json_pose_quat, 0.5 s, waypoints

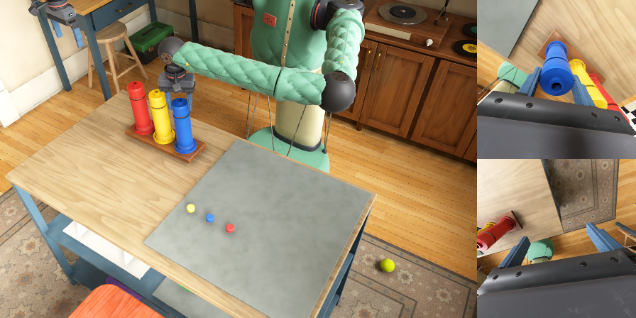R 781 -496 327, 0 0 -100, 0 -100 0, 110. L 733 -12 210, 0 0 -100, 53 -85 0, 57. Base. Camera 1510 827 1080, -56 -43 -71, -60 80 -1
{"right": {"position": [0.781, -0.496, 0.327], "rotation": [0.000, 1.000, 0.000, 0.001], "gripper": 0.110}, "left": {"position": [0.733, -0.012, 0.210], "rotation": [0.000, 0.961, 0.277, 0.000], "gripper": 0.057}, "base": [0.000, 0.000, 0.000]}

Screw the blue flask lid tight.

{"right": {"rotation": [0.001, 1.000, 0.000, 0.000]}, "left": {"position": [0.733, -0.013, 0.207], "rotation": [0.000, 0.965, -0.263, 0.000], "gripper": 0.044}, "base": [0.000, 0.000, -0.001]}
